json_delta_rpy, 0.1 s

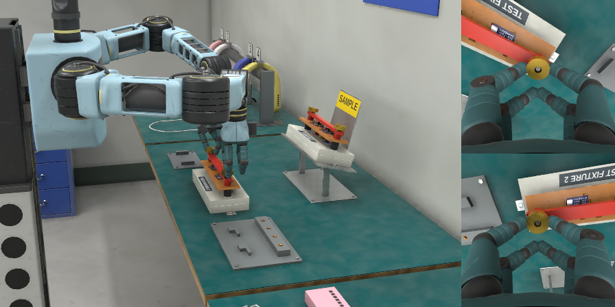R 430 -104 901, 0 0 -100, 12 99 0, 21, tips 18 -19 130, 19 18 130, -19 5 126, -19 -4 126. L 427 98 901, 0 0 -100, -47 88 0, 22, tips 18 19 130, 19 -19 130, -19 -6 127, -19 5 126. Base. Camera 81 -1548 1436, 22 92 -31, 97 -23 0

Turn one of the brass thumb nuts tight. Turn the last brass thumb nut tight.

{"right": {"position": {"x": -0.3, "y": -0.1, "z": 0.0}, "rotation": {"roll": 0.0, "pitch": 0.0, "yaw": 0.5}, "grip": 0.05, "thumb": {"thumb_x": -0.1, "thumb_y": -10.9, "thumb_z": 6.9}, "index": {"index_x": 0.0, "index_y": 15.4, "index_z": 13.0}, "middle": {"middle_x": 0.0, "middle_y": 10.4, "middle_z": 9.0}, "ring": {"ring_x": 0.0, "ring_y": -10.4, "ring_z": 9.0}}, "left": {"rotation": {"roll": 0.0, "pitch": 0.0, "yaw": 0.5}, "grip": 0.07, "thumb": {"thumb_x": -0.3, "thumb_y": 4.4, "thumb_z": 1.2}, "index": {"index_x": -0.5, "index_y": -8.0, "index_z": 3.5}, "middle": {"middle_x": 0.0, "middle_y": -3.3, "middle_z": 1.7}, "ring": {"ring_x": 0.0, "ring_y": 2.8, "ring_z": 1.3}}}
